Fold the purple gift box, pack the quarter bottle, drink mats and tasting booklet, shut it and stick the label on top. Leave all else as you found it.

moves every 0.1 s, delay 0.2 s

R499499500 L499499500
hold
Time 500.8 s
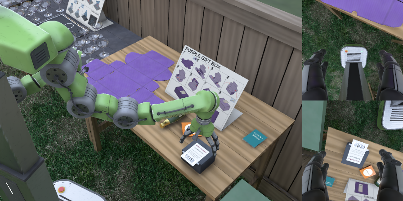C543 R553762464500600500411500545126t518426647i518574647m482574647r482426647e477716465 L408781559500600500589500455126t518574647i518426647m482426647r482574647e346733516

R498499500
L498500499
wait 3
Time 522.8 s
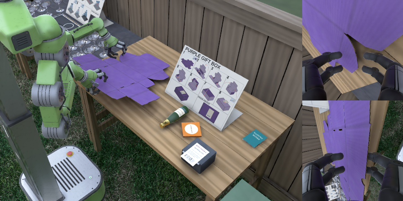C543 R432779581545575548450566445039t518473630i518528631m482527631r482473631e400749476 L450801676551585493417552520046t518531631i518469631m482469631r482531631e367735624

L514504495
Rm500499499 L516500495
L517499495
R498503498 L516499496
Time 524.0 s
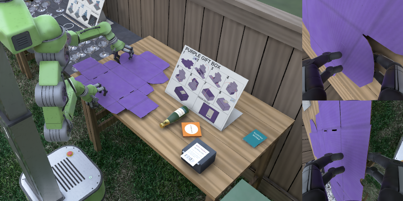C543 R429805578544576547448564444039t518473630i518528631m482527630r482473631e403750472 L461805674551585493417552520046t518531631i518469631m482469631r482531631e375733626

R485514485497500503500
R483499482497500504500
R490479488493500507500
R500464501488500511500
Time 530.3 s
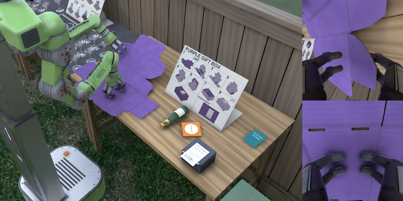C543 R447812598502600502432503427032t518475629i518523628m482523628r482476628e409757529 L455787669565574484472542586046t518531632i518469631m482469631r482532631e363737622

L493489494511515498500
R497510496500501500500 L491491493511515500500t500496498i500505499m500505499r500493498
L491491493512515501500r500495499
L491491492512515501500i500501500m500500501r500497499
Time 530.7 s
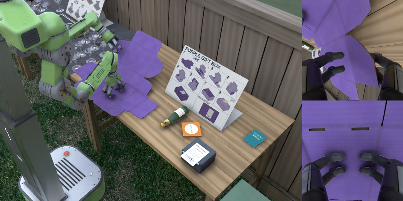C543 R447812597502600502432503427032t518475629i518523627m482523627r482476629e409757529 L452782667565574482494528596038t518529631i518475629m482475629r482529631e360738621

R497509496501501500500 L491491492512515501500t501500500i500499501r500498500
L490492492512515501500i500498501m500498501r500499500
L490491493512515501500t500501501i500498501
R497509496500500499500 L490491492511515501500
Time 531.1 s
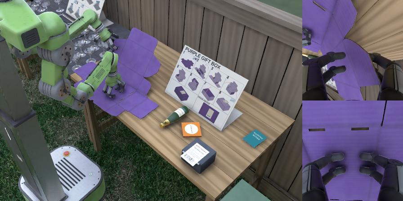C543 R447812597502600503432504427032t518475629i518522627m482523627r482476629e409757528 L448778664560578482516511598033t518526630i518477629m482477630r482528630e359738619

L491492492511515501500t500501501i500496501m500496501r500500499
L490492492512515502500t500504500i500494501m500494501r500503500
R497508496503501497500 L487490489510514505500
R497507496506500494500 L483488484507513509500m500496500r500502500
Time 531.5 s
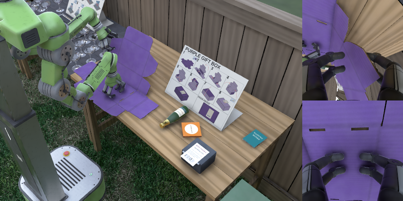C543 R447811597504600504432505427032t518474629i518522627m482523627r482475629e408758528 L443775661555582483537495593037t518527631i518475630m482475630r482529631e358739616

R497506496508500493500 L481487482506513511500r500500499
R497506496508500492500t500499500i500506504m500505504 L481488481506513512500
R497506496508500492500i500507505m500506505 L480489480505511512500r500498499
R497505496508500492500i500509506m500508506 L479490478505510513500r500497499
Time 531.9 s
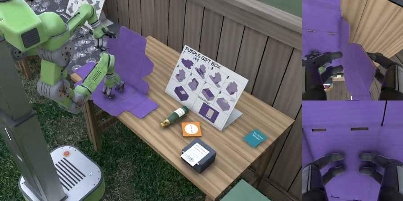C543 R447811597510599511432514428032t518474630i518521627m482522627r482474630e405759523 L436770655542589484556488582045t518531631i518470631m482469631r482534631e357736613

R496506495508500492500i500510506m500509506 L476494474503507515500r500496499
R496506495508500492500i500510505 L473497470501503516500
R496506495508501492500i500511505m500510505 L472499468501501517500r500496499
R496506494509501491500i500511504 L471501468501501516500r500496499
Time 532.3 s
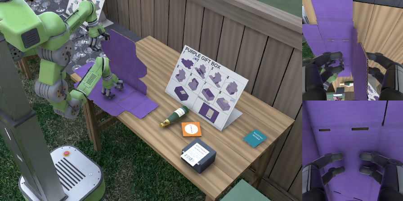C543 R447810597520596521434529430033t518473630i518522629m482523629r482474630e402759515 L427767646523596486568494573046t518531631i518469631m482469631r482533631e357732608

R495506494509500491500i500512504m500510504 L472508469500501511500
R495507494509500491500 L472514470500500506500
R496507494509501491500i500512503m500510503e493498480 L472518471e473516480
R496507494508501491500 L474518473
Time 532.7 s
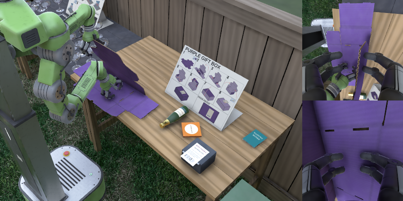C543 R447808597529591531438543434036t518473630i518524631m482525631r482474630e398759507 L414767633504599488569507572046t518531631i518469631m482469631r482531630e351727600

R496508495506500493500i500513502 L484512484
L494505494
Lr500499500
Rm500510502
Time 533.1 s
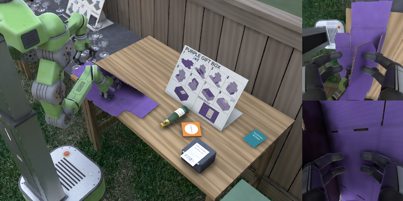C543 R446806597536584540442554439037t518473630i518525631m482526632r482474630e397758500 L404773623502599488569507572046t518531631i518469631m482469631r482530630e341733592

Ri500512502 L502499503t500502502i500496503m500497503r500502504
Ri500513502r500498500 L511491516t500506508i500492510m500491511r500509513
L520483532t500514516i500490514m500490514r500513518
Rr500499500 L524482541499500496500t500516513i500484512m500485512r500521515
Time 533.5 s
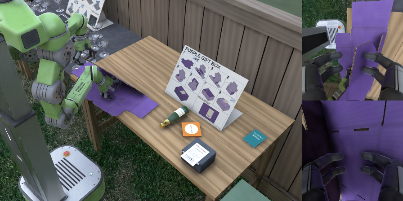C543 R446806597536584540443554439037t518473630i518526631m482527631r482474630e396758500 L405774623501599487569508572047t518532631i518469631m482468631r482531630e341733592

L524486544499500491500t500517508i500485507m500485507r500518507
Rm500508501 L521491546499499487500t500510502r500514502
Ri500511502 L516495548499499485500t500506499m500495500r500503498e507503525
L507499550500499485500t500505499i500503500m500504500r500501499
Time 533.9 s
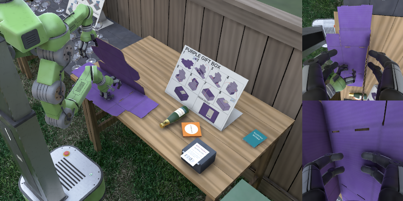C543 R446806597536584540443554439038t518473630i518527631m482527632r482472630e396758500 L414767638507599486569506572082t518549647i518452646m482451646r482553649e352729603

R498508496 L499503547500497488500t500489500i500521499m500521499r500479499
R497494498 L495506527500489496500t500499500i500499500m500499500r500497499
R495480502 L496507504499481503500t500499500
R492475515504499496500i500504500m500501500 L497506491498478507500
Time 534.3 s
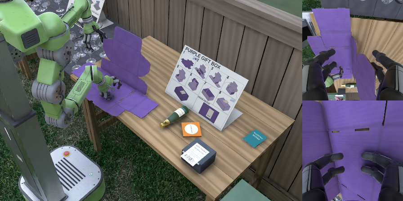C543 R446806597537584540443554439039t518473630i518527631m482527631r482472630e396758500 L418767659525595484568495574086t518555647i518452647m482452647r482554648e354730614

R488481526505497495500i500493498m500495498 L497507489497477508500r500504499
R485488535506495495500i500491498m500493498 L497508490497477509500
R483492539506495496500i500492498 L497509492497477509500m500499500
R482494541505495496500 L498508494497477508500
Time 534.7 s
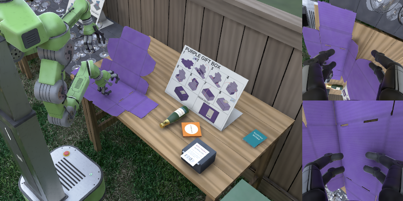C543 R443798603539581543446558439047t518473630i518535632m482533632r482472630e399758502 L416770658522597488542502591090t518554647i518447647m482447647r482553647e353730611

R483494537505495496500 L500507494497478508500
R489496522i500499500 L505504498498477506500
R496498507 L509501503500476505500
L511500506502476505500
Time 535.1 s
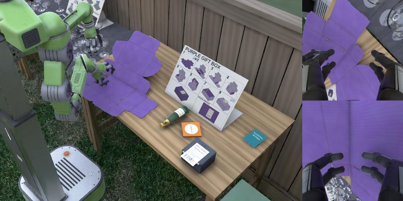C543 R436795620541575552454566440039t518473630i518528630m482527630r482472630e403760512 L416774656513598489509510599091t518554647i518447647m482446647r482554646e354729610

L513500508502476504500
L514501509502476504500
L513500509502476504500
L513500508502476504500
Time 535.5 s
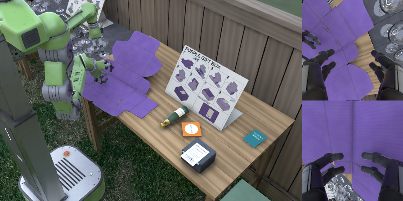C543 R435794622540574553455567441039t518473630i518527630m482527630r482472630e404760513 L420774659509599494472509596091t518554647i518447647m482446647r482554646e358726612

L513500508502476504500
L512500508502477504500
L512499508502478504500
L507499504501486502500
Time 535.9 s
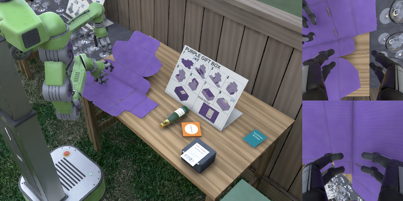C543 R435795622540574553455567441039t518473630i518527630m482527630r482472630e404760513 L426775663504600498440504580091t518554647i518447647m482446647r482554646e365722615

hold
hold
hold
hold
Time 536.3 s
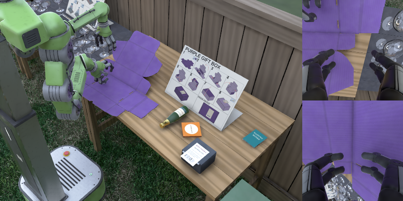C543 R435795622540575553455567441039t518473630i518527630m482527630r482472630e404760513 L430775665500600500424500565091t518554647i518447647m482446647r482554646e369719617

L500500500
B496499499
B486497495
B472493490
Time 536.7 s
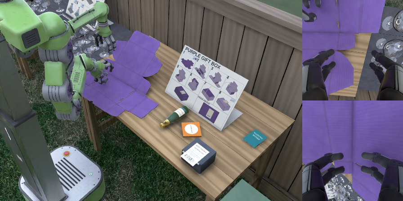C543 R435795622540574553455567441039t518473630i518527630m482527630r482472630e404760513 L429775665500600500424500565091t518554647i518447647m482446647r482554646e369719617

L497496495501500500500 B458490485
B448488482
B443488480
B443487481
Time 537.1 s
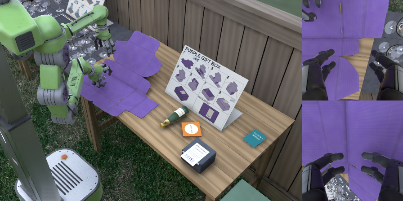C543 R432795611542575552453566442039t518473630i518527630m482527630r482472630e398760501 L428776655500600499426500567091t518554647i518447647m482446647r482554646e366719606

B449488482
B458490485
B471494489
B485497495
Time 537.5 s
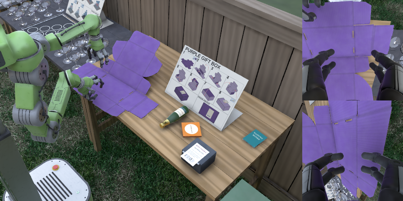C543 R424794583545574550450567445039t518473630i518527630m482527630r482472630e384760478 L422774626500600501430500571091t518554647i518447647m482446647r482554646e359719585

hold
hold
hold
hold
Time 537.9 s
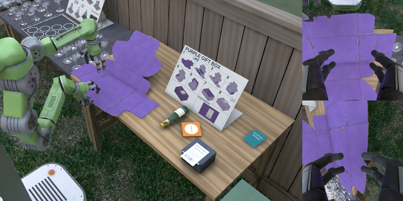C543 R421794574546574549449567446039t518473630i518527630m482527630r482472630e379760470 L420774618500600501431500573091t518554647i518447647m482446647r482554646e356719577

hold
hold
hold
hold
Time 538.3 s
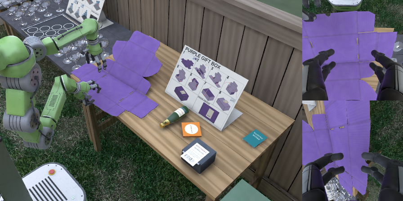C543 R422795576546575549449567446039t518473630i518527630m482527630r482472630e379760470 L421775619500600500431500573091t518554647i518447647m482446647r482554646e356719577

hold
R499517496500498500500
R498533492500496500500
R498536493
